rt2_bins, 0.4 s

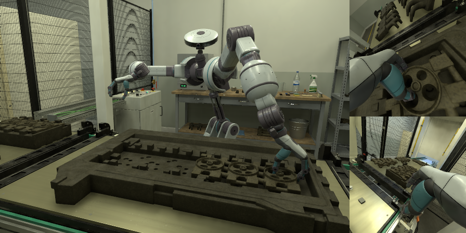R 709 -90 1159, 35 13 -93, 87 -41 27, 65, tips 22 15 153, 29 101 154, 5 101 155. L 271 968 946, 12 -7 -99, 79 -60 14, 64, tips 18 -8 153, 30 -90 153, 6 -95 153. Camera 1096 1595 1411, -43 -87 -23, -90 44 0

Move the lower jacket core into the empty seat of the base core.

0 128 128 128 128 128 128 115 128 128 128 128 128 128 128 128 128 127 129 128 128 128 128 151 129 127 128 128 127 128 128 128 128
